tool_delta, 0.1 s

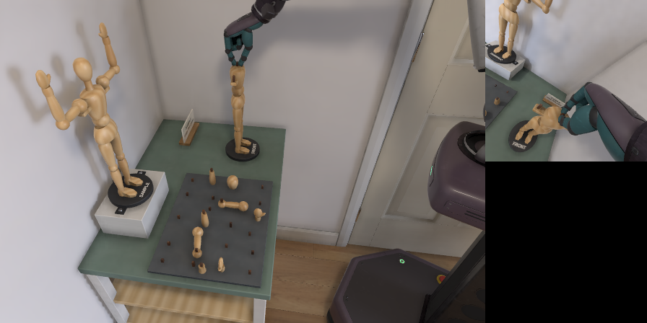R -20 414 883, -5 100 0, -98 -5 20, 0, tips 16 37 124, 16 56 125, 7 45 62, -10 43 56, -22 41 51. Camera 745, -1 67 74, 100 1 0

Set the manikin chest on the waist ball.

R500500500500500500503t500496500i500504500m500500500r500500500l500500500
